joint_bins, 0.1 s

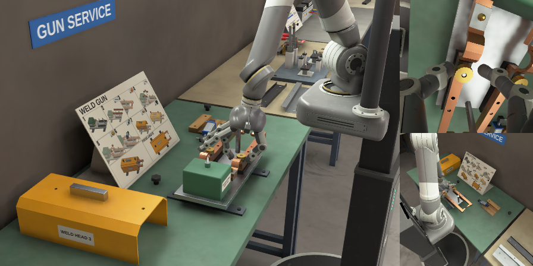R joints -44 20 13 140 -39 19 63, 285 294 108, 13 5 -99, 93 34 14, 35, tips 0 -31 176, 30 124 157, 0 28 178, -30 125 157. Torso joints 860. Base. Camera -301 1595 851, 45 -79 -42, -87 -49 0

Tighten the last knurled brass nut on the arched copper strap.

137 127 134 130 127 126 111 61 128 128 128 128 128 128 128 128 128 128 128 128 128 128 128 128
